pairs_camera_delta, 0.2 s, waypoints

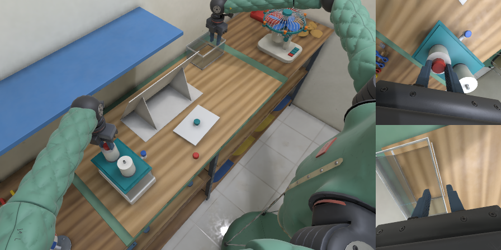R 152 -468 1371, 0 57 82, 71 58 -40, 34. L -296 73 895, 0 56 83, 97 19 -13, 29. Base. Camera 1021, 0 -57 -82

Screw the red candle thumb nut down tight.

R: position x=+0 y=+0 z=+0 | L: position x=+1 y=+0 z=+1 rotation rx=-0.1 ry=+0.3 rz=+0.4 grip=-12 | base forward=+0 left=+0 turn_left=+0.0
